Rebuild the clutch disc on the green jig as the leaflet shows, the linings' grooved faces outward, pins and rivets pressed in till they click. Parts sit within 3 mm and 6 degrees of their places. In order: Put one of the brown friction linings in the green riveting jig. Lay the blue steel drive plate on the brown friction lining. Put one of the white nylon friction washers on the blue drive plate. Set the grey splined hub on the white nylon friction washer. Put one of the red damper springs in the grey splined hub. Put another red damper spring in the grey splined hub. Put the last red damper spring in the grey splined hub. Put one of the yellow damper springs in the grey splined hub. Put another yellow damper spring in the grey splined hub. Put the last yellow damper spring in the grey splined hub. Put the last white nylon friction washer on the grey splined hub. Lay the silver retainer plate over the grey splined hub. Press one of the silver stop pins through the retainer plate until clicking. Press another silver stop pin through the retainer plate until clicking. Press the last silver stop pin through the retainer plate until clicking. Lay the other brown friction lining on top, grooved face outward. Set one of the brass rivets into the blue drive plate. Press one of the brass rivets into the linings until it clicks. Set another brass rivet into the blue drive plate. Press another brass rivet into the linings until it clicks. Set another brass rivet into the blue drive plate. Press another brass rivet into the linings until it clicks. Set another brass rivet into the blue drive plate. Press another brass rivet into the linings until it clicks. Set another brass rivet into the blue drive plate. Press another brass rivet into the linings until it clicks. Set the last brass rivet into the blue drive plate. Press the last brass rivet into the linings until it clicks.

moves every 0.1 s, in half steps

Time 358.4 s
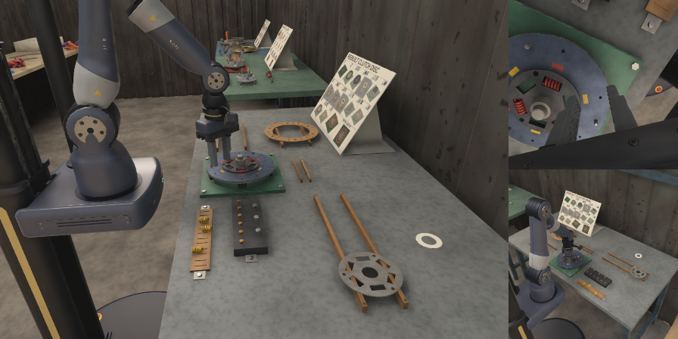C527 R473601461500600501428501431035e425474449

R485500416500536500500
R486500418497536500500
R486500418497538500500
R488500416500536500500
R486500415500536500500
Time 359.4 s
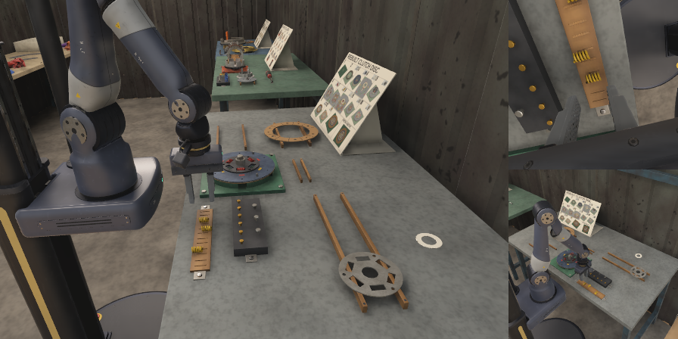C527 R466606419500600501400500490035e424474434

R499546479
R500530494
R499514499
R500502500500500500500
hold
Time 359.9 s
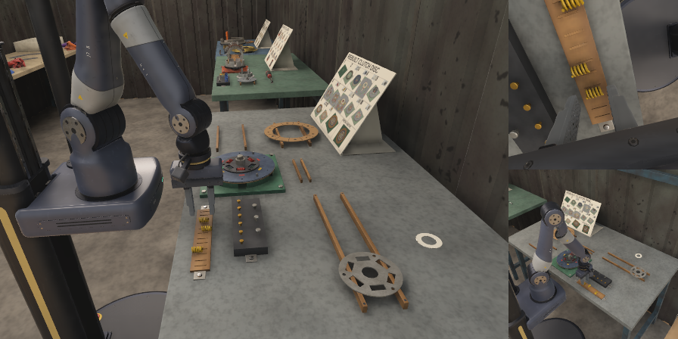C527 R466612417500600500400500492035e432476431

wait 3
R499500501
hold
R500500500
hold
hold
R500510500
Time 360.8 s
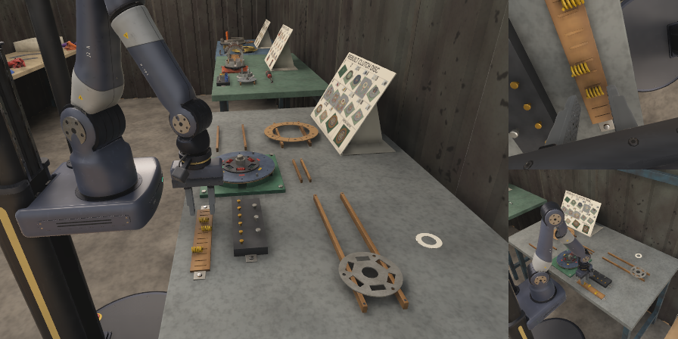C527 R466612417500600500400500492035e432476431

R499520501
R500522503
R500518500
R500512500
hold
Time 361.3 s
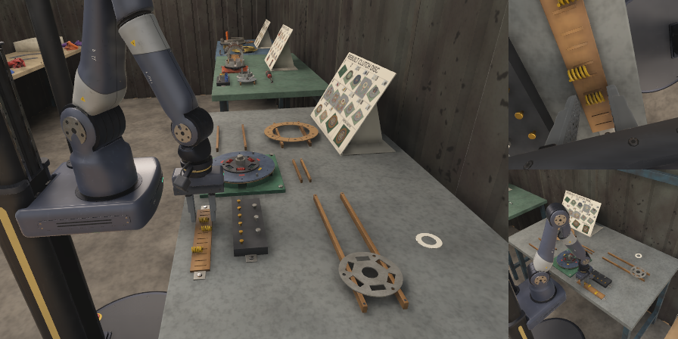C527 R466617418500600500400500492035e437479429

hold
R499500499500500500485
hold
hold
R500498500
hold
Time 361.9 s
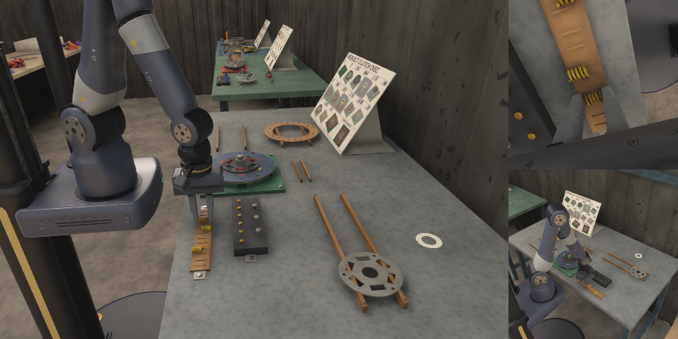C527 R466617418500600500400500492024e437479429

hold
hold
R500486500
R500466500
R499442501500498500500
R501428507500496500500
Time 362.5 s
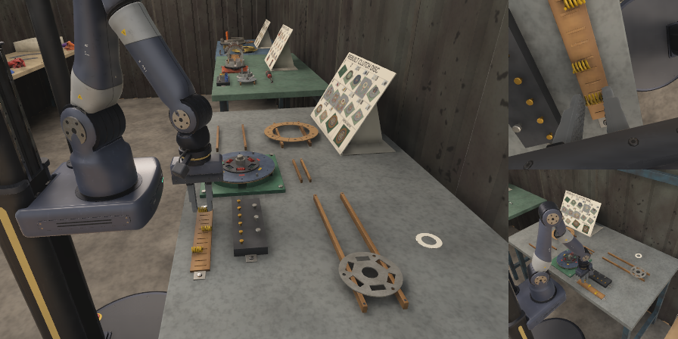C527 R466607418500600500400500491024e429476432

R514434528500486500500
R525454551500474500500
R531478562501468501500
R534494565501466501500
R535500567501466499500
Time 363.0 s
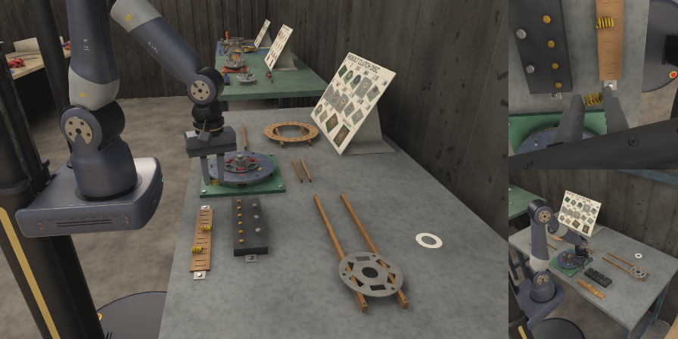C527 R474599433500600499406500465024e421473439

R535500567501466499500
R535500567503466500500
R534500568501464501500
R534502568500466500500
R535500567501466499500
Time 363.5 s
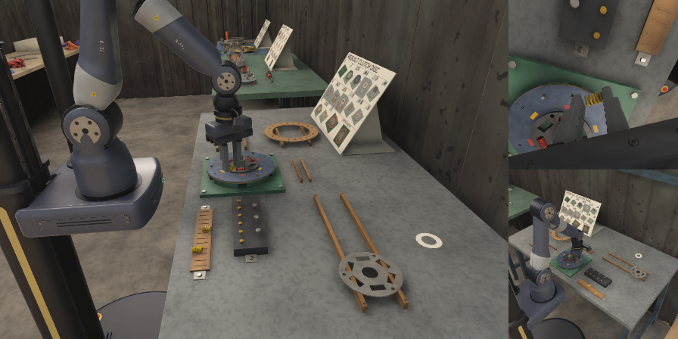C527 R483599451500600499422499437024e428475445

R534500565503466500500
R534500565503466500500
R534500565501466499500
R534502565501466499500
R531514560500468500500
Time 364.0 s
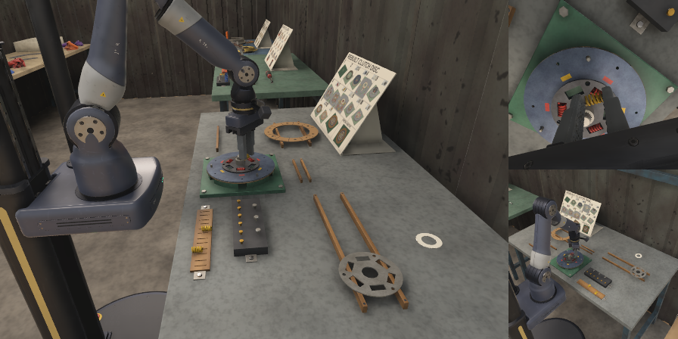C527 R492600470500600500447500415024e436478452

R527526550500474500500
R517532531501484499500
R506530511
R499518501
hold
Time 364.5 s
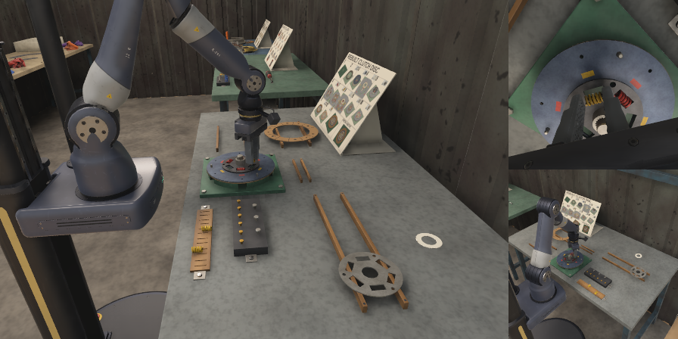C527 R495607476500600500455500410024e444482457

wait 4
R500498497
hold
hold
hold
R497500497500498500500
R497504497
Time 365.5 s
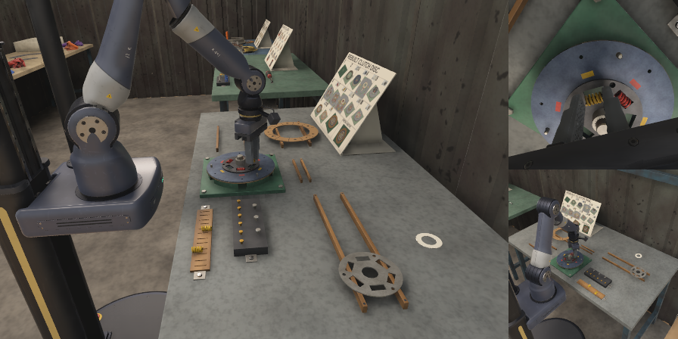C527 R495607475500600500455500410024e444482457

R499506499
R499508499
R499510499
R499512499
R499510499
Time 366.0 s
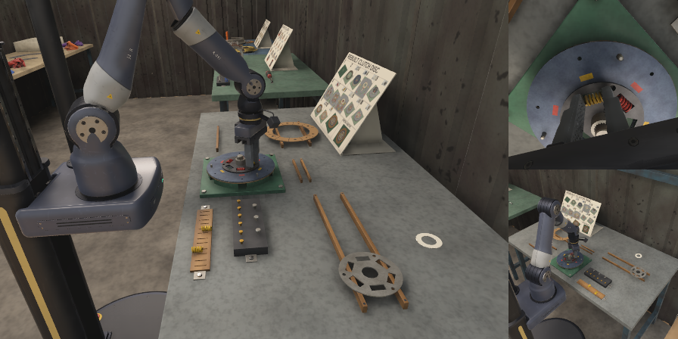C527 R495609475500600500456500410024e446483458

hold
R499498499
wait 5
R500500500500500500510
R501500499500500500505
hold
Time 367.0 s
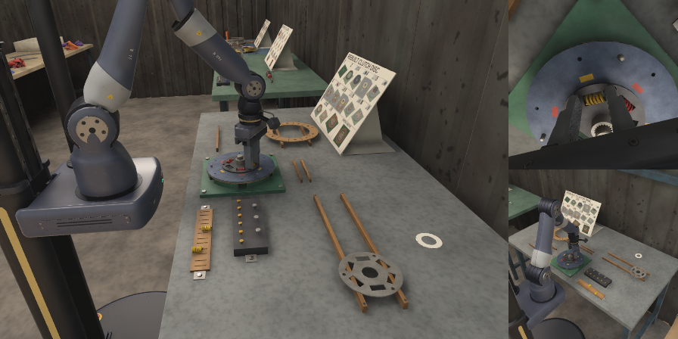C527 R495610475500600500456500410030e446484458

R499498499
R499496499
R499482499
R497468494500502500500
R487462476500510500500
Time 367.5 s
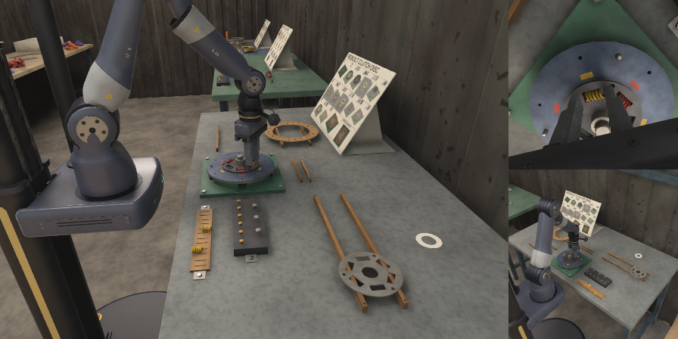C527 R495606475500600500456500410029e443482457

R479464453500522500500
R472478435500530500500
R468492422500534500506
R467500418500536500500
R466500421500536500500
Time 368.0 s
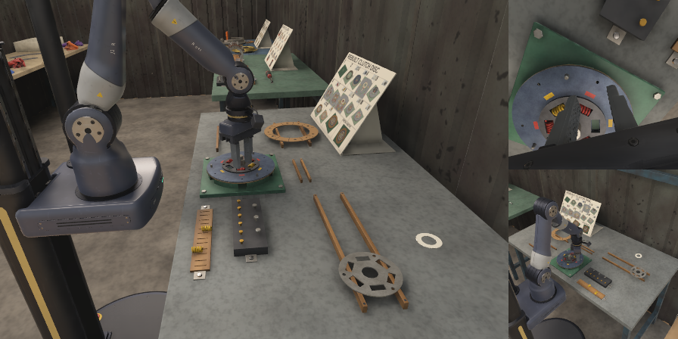C527 R488601457500600500433500426035e434477448

R466500421500536500500
R467500418499538501500
R466500421499536501500
R466500421499536501500
R468500422499536501500
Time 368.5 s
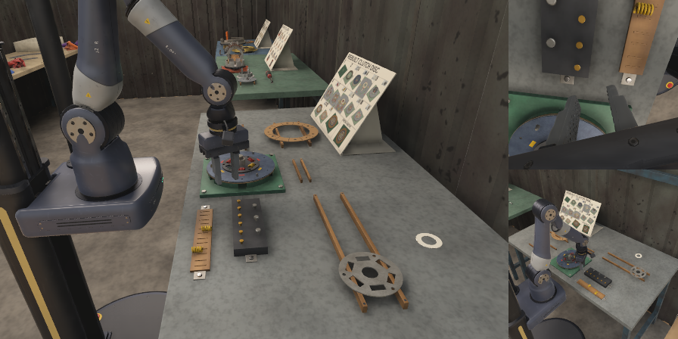C527 R479601435500600501411500454035e428475440

R469498421499536499500
R466500421499536499500
R466504421499536501500
R472524432499530501500
R479544445499524501500
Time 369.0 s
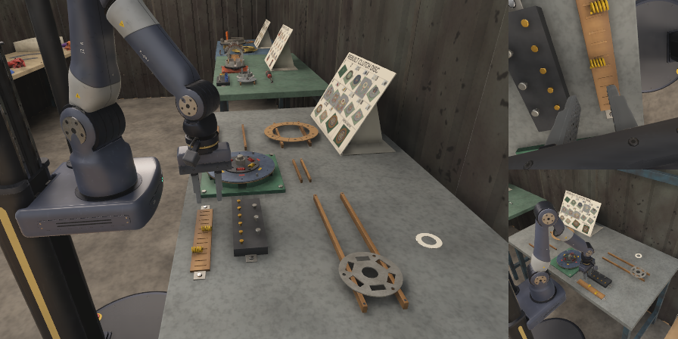C527 R470604414500600501401501485035e426474432

R487548467499514501500
R496538490
R500522500
hold
hold
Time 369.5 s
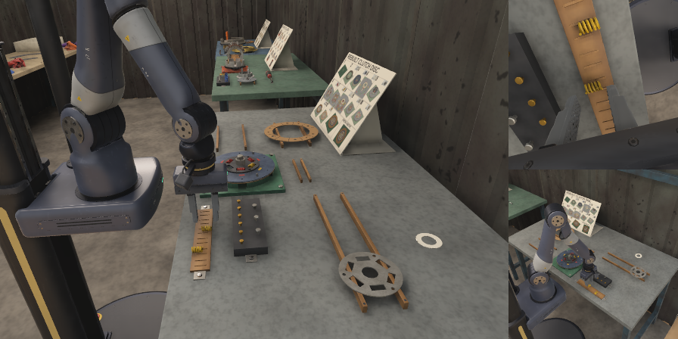C527 R469612410500600500400500491035e434478427

hold
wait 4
R499510501
R499520501
R500524500500498500500
R500520500
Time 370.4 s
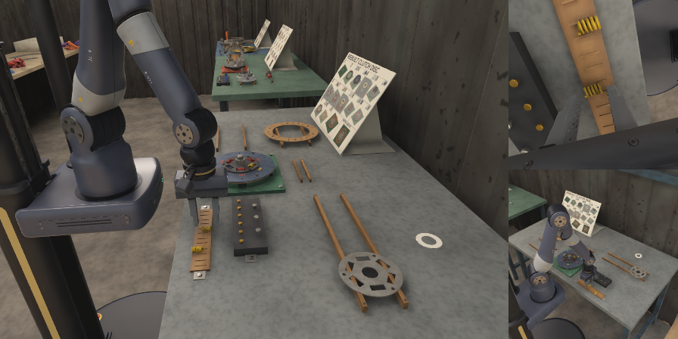C527 R469615411500600500400500491035e437479426

R499512499
hold
hold
R499498501500500500485
hold
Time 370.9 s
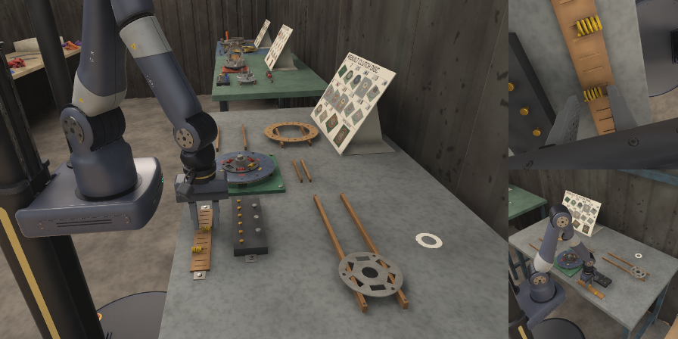C527 R469617411500600500400500491032e438480425

hold
hold
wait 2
R500484500
R500462500
R500436503
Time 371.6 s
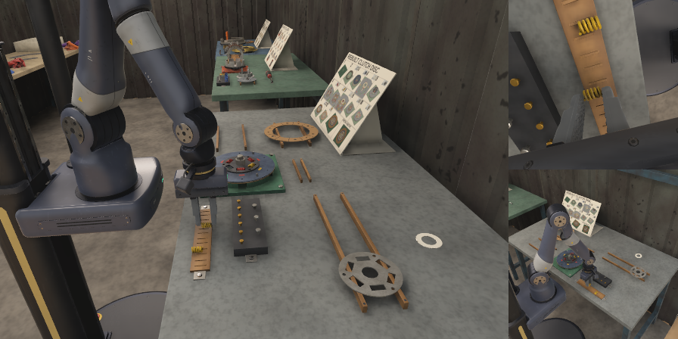C527 R469613411500600500400500491024e434478427

R503420514
R508436548
R515464581500502500500
R521486598
R523496603
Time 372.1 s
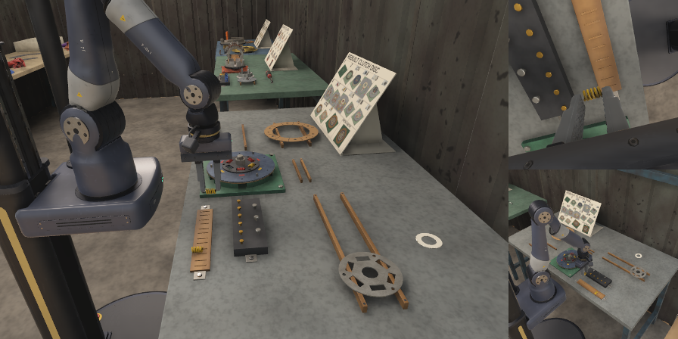C527 R471599423500600499400500491024e421473438

R523500606
R522502605
R521502606503502500500
R521502606
R522500605
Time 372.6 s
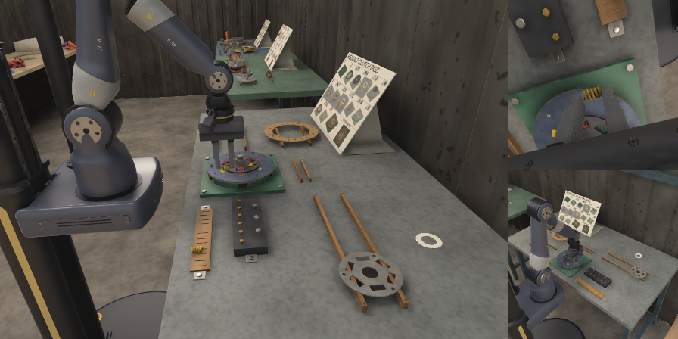C527 R478599455500600499400500492024e425474446

R523500606
R523502606
R522504605501502501500
R521514598
R518526584501502499500
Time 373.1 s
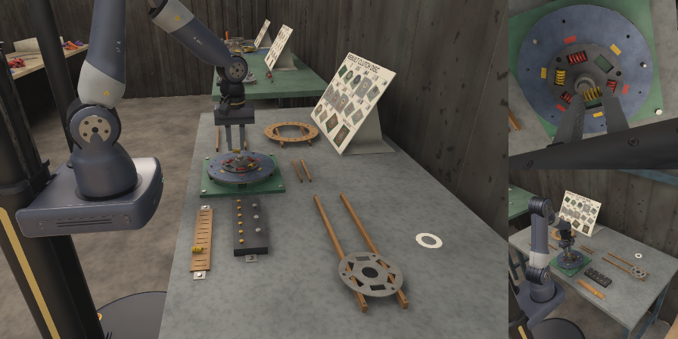C527 R484600483500600499400500493024e433478458

R511534548
R504536521
R501522504
hold
hold
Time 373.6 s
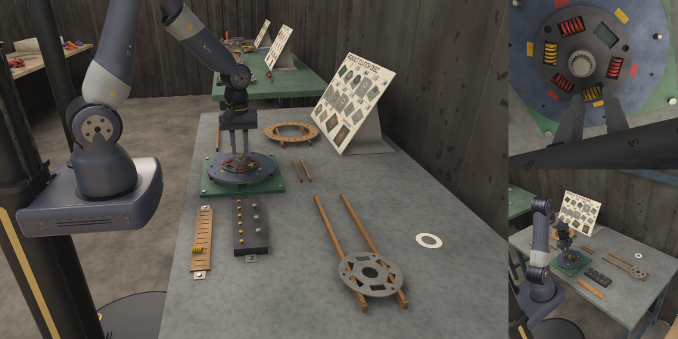C527 R485607490501600500400501494024e439481464

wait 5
R500500497
R500504497
R499506499
R499508499
R499510499
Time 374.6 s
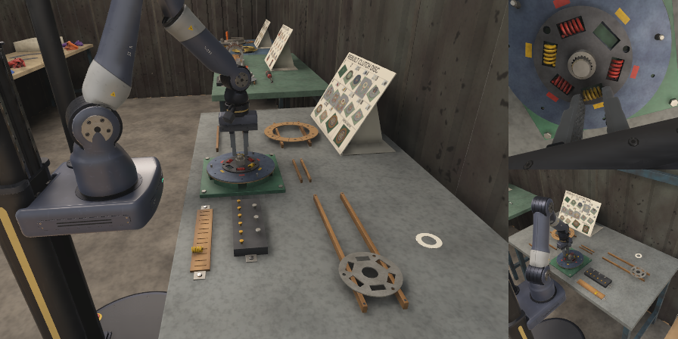C527 R485608490501600500400501494024e440482464

R499512499
R499510499
hold
hold
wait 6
R499498499501500501510
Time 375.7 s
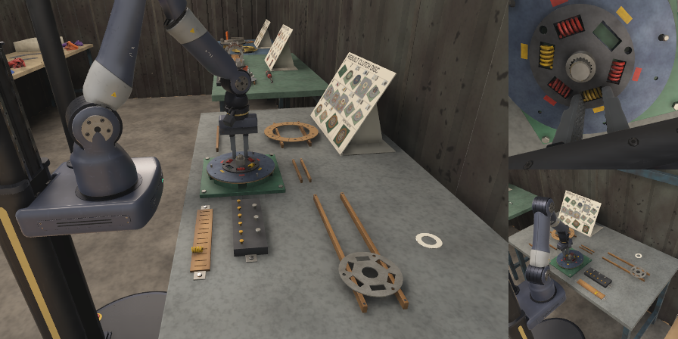C527 R485610490501600500400501494024e441483465

R499498499501500501505
R500500497500500500500
hold
R499492499
R499476499
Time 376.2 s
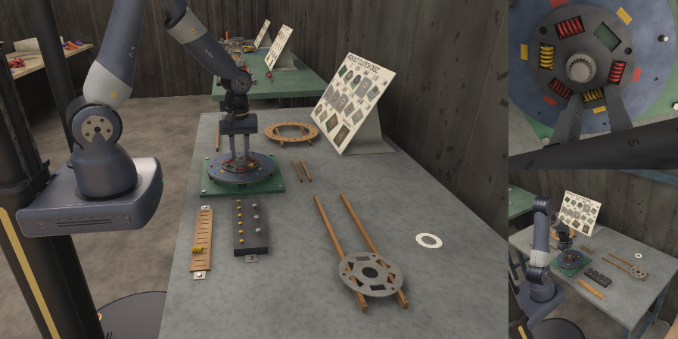C527 R485610490500600500400500494029e441482465

R497464489
R493460465
R488464439
R482482416
R481496404500500500506
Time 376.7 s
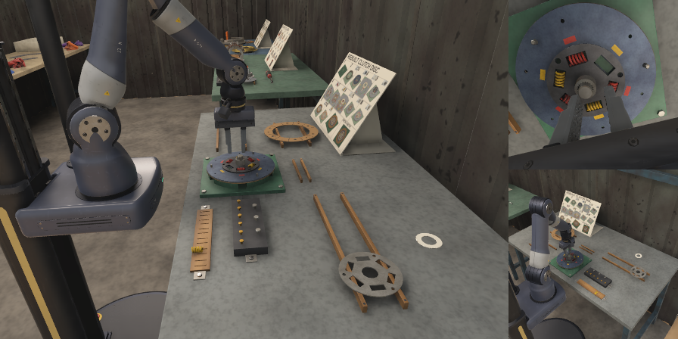C527 R484601481500600500400500494029e433477456

R479500399
R481500401
R481500401
R479500399
R479500399
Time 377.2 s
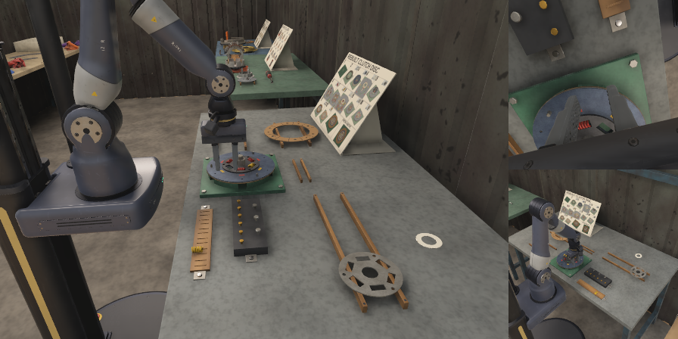C527 R478601454500600501400500494035e427474445

R481500398
R481500401497502500500
R479500399
R481500398
R481500398499500501500
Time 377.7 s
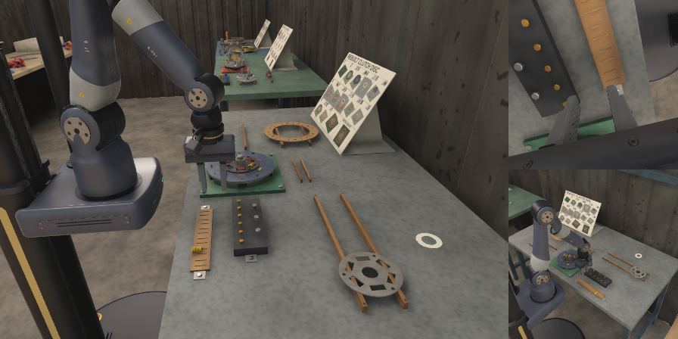C527 R473601426500600501400500495035e424474436

R481500398
R482500399
R482500399
R482512408
R488534428
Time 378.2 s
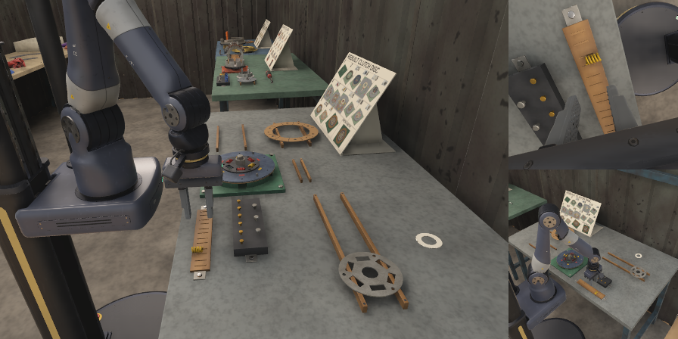C527 R467602397500600501400500495035e426475426

R493548450
R497544477
R499532493
R500514500
hold
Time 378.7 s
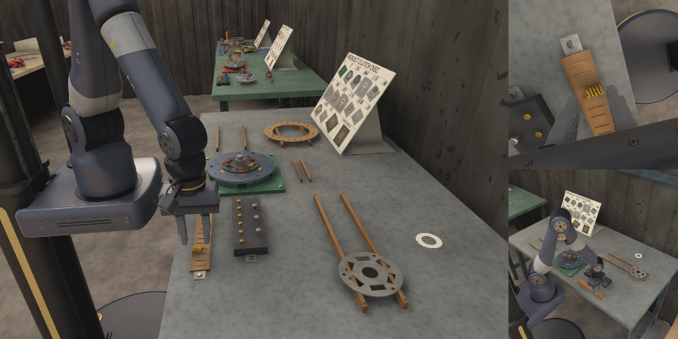C527 R466612390499600501400499495035e433480417

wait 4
R499500501
hold
hold
hold
R500510500500498500500
R500520500500494500500
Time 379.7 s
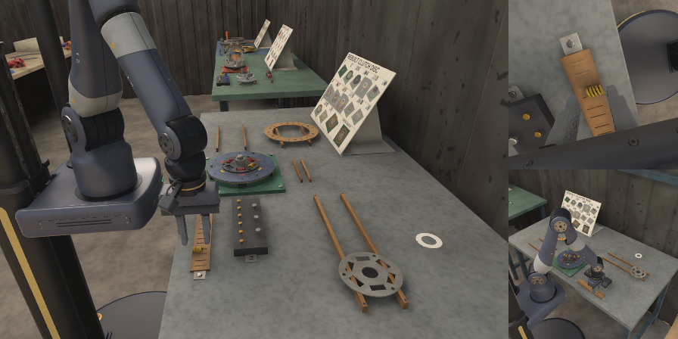C527 R466613391499600500400499494035e434480417

R499522501
R499520501
R500512500
hold
hold
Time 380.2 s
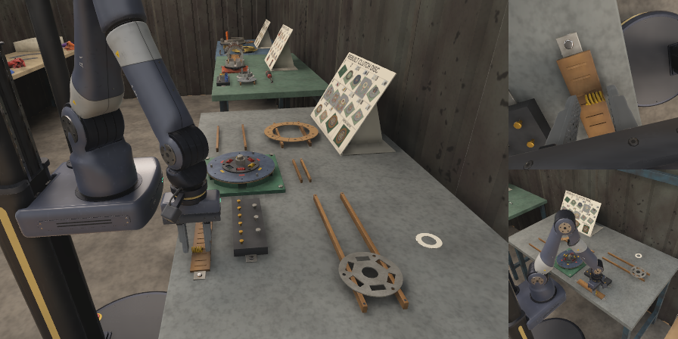C527 R466617391499600500400499492035e437482415

R500498500500500500485
hold
hold
hold
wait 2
R499484501
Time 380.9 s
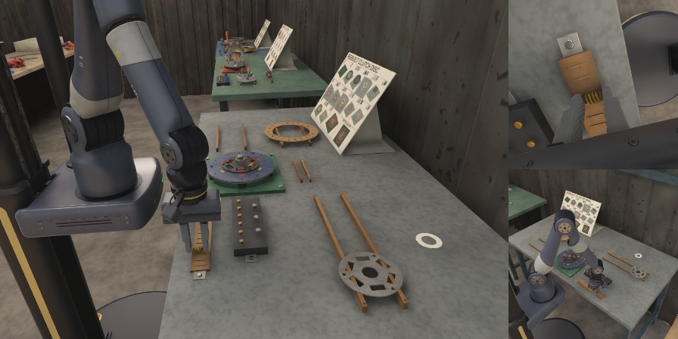C527 R466617391499600500400499492024e437482415

R499464501
R500440503
R500424511500504500500
R504436541500514500500
R508458574500526500500
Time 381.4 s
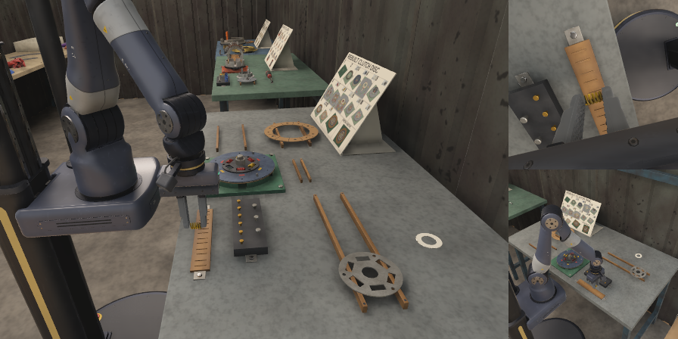C527 R467602394500600500400500497024e425475425

R512482592500534500500
R512496595501534499500
R512500598501536499500
R512500598503536500500
R514500596503536500500
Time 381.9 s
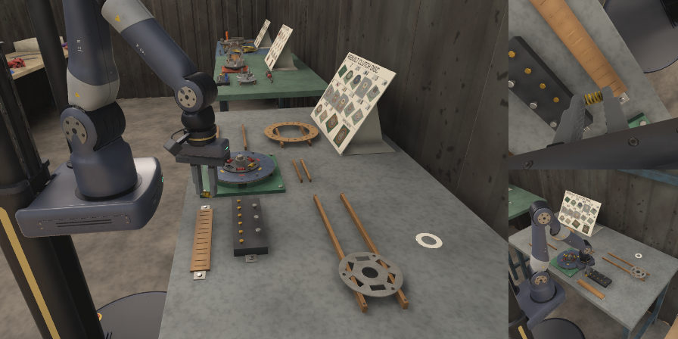C527 R470599421500600499404500529024e421473437

R514502596503536500500
R512502598501536499500
R514500596501536499500
R514500596503536500500
R514502599503536500500
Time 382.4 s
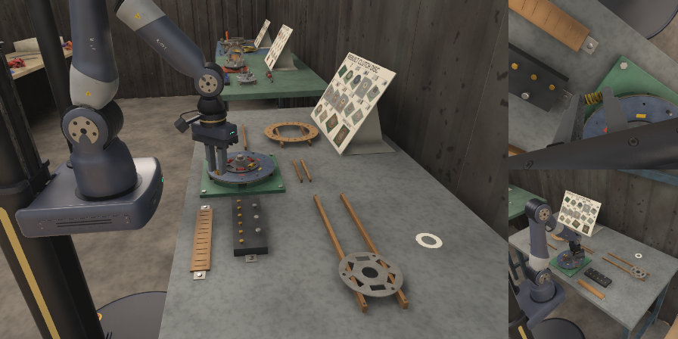C527 R473599445500600499418501557024e422473444

R514502596503536500500
R514502596501536501500
R512514586501532501500
R511526576501528499500
R507534547501518499500
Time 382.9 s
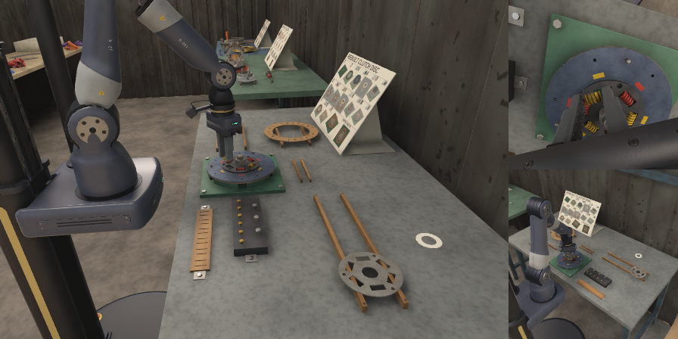C527 R477602472500600499442501581024e429475453

R504534518
R503522503
hold
R499500499
hold
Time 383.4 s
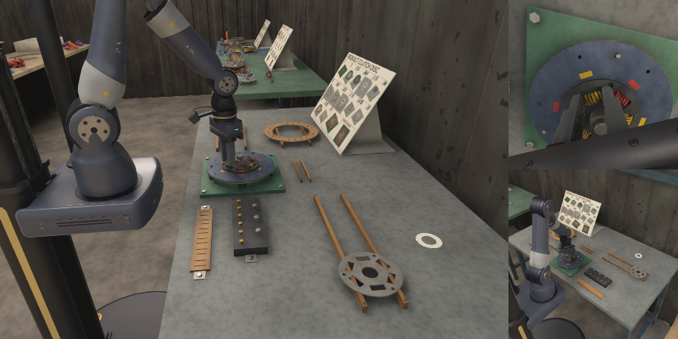C527 R478607475500600500444501583024e434477456

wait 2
R499500499
R500502497
R500506497
R500510497
R499510499
R499510499
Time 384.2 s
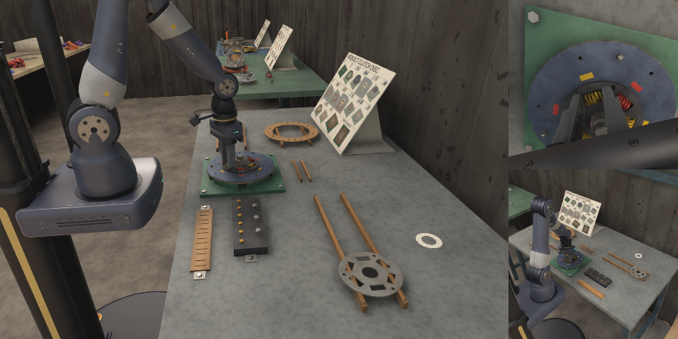C527 R478609474500600500444501583024e435478457

R499510499
hold
hold
hold
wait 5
R500500500501500501510
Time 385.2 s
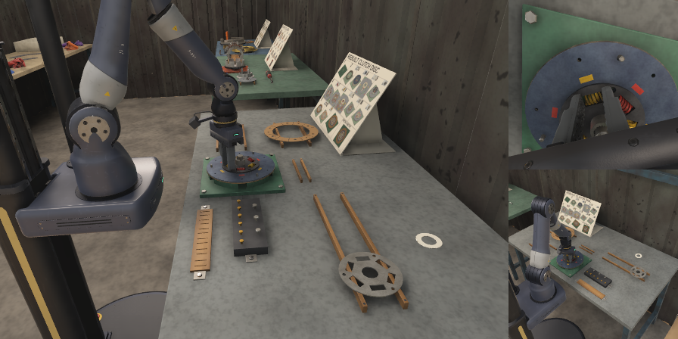C527 R478610474500600500444500583024e436479457

R500500500501500501505
hold
hold
R500494497
R500480497
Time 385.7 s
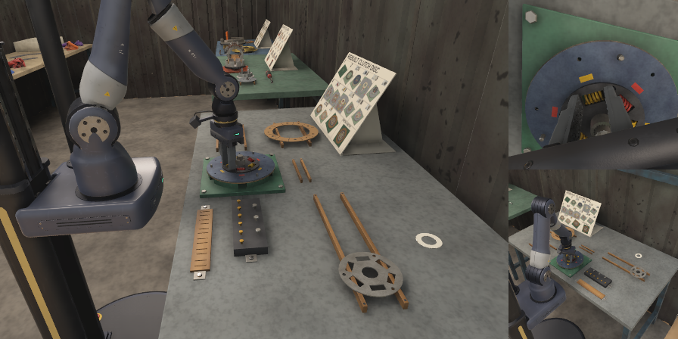C527 R478609474500600500444500583029e436479457

R506466494500502497500
R526460480499506496500
R550464465500512494500
R571480452499516493500
R585492444499518490471
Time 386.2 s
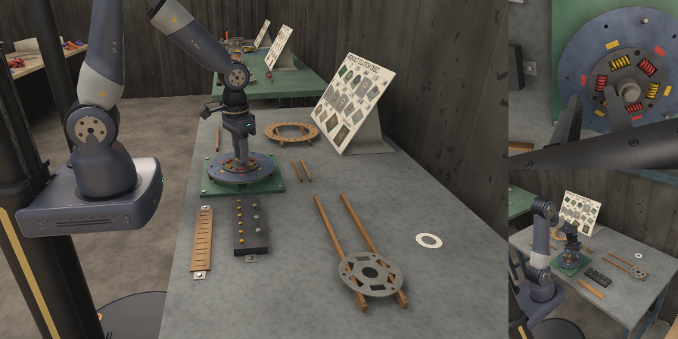C527 R490601466505600499453503588029e434477452

R589498440497518489500
R589500440497518489500
R588500441499518487500
R588500441499518487500
R589498440499518487500
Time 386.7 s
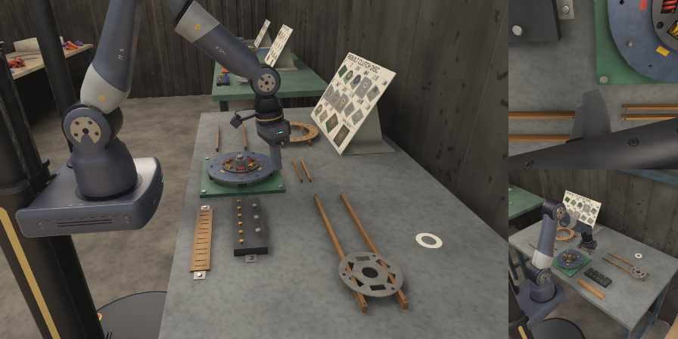C527 R515601450515599497469508595000e445482447

R589498440500518489500
R587498442501518487500
R589498442500518486500
R588498441501518487500
R588498441501518487500
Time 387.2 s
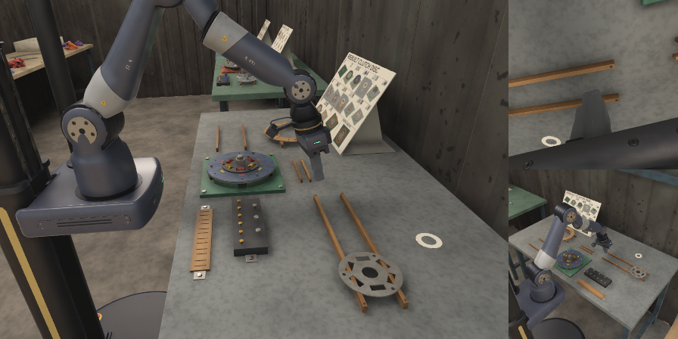C527 R540601434525597495487509599000e458490441

R588498441501518487500
R587498442501518487500
R587498442503518486500
R587496442503518486500
R589496442503518486500
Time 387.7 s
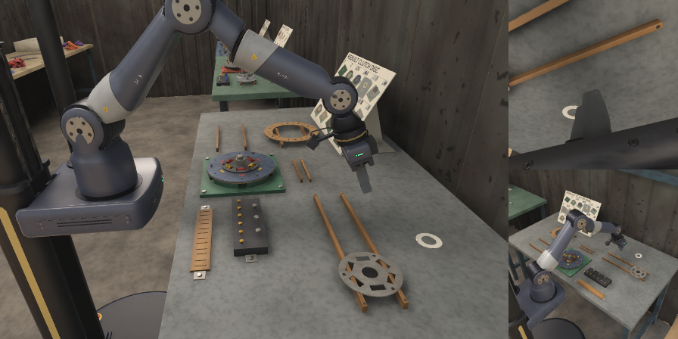C527 R564601418535593492505507600000e470501433

R589496442503516486500
R587498442504516487500
R587498442504516487500
R588502444504516487500
R577516449504514487500
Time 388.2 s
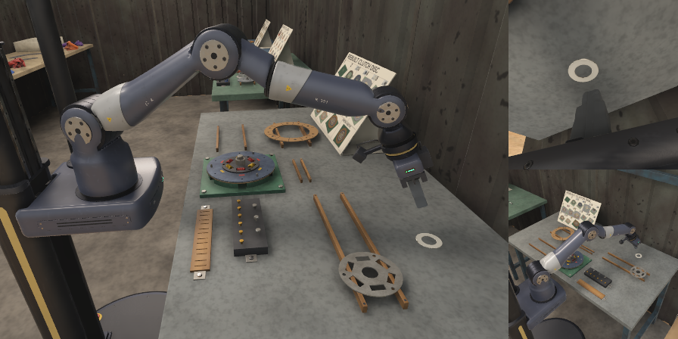C527 R589602402543590490521501598000e482522426

R551544466504510490500
R526562483501506493500
R510556496
R501538501
R499516501
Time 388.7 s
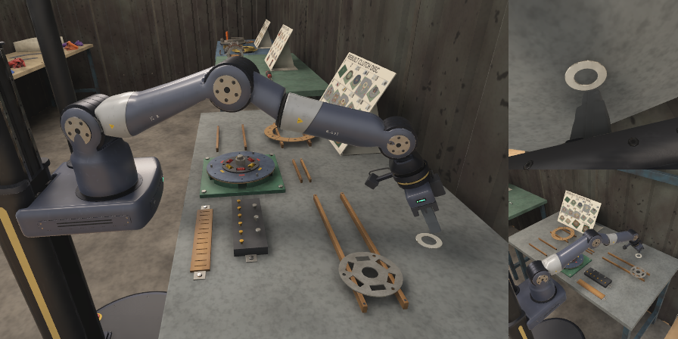C527 R594615398546588489525499597000e488537423

hold
hold
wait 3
R496498501
hold
hold
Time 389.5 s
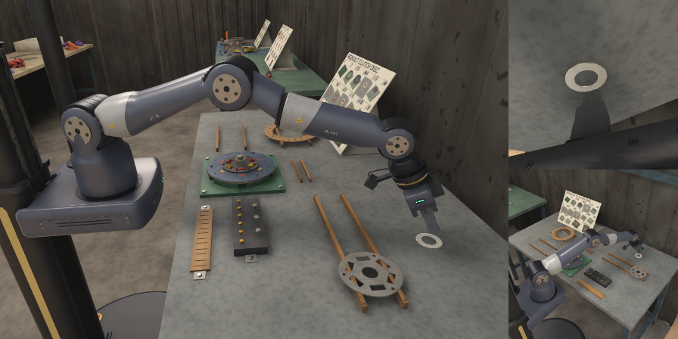C527 R594615399546588489524499597000e487536423

hold
R497508497
R496518496
R496522496
R496518499
R497510500
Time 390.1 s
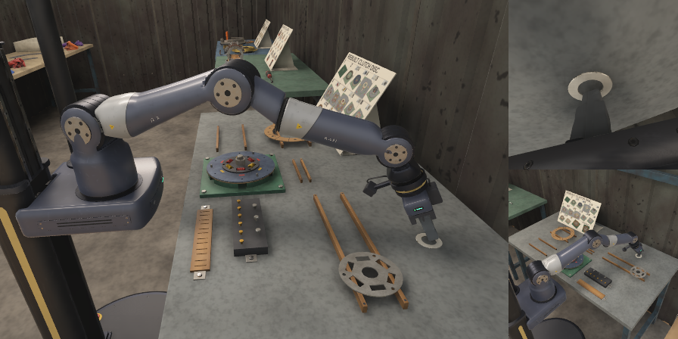C527 R593619398546588489524499597000e488538422

hold
hold
hold
R497500500
R497502500
R494502503500500503500
